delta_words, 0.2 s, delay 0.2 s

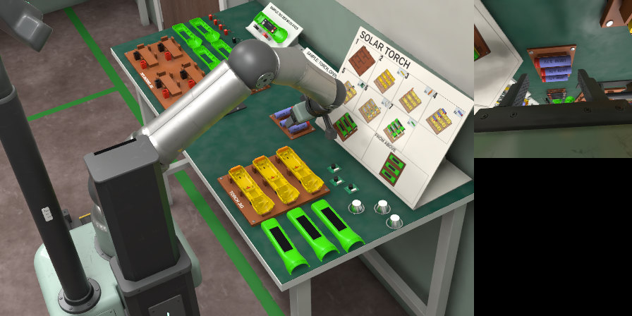R 81 1150 1457, -29 77 57, -89 0 -46, 76. Camera 1206, -6 66 75, 100 9 0

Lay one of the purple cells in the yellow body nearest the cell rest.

R left 1 down 16 away 1 cw 1
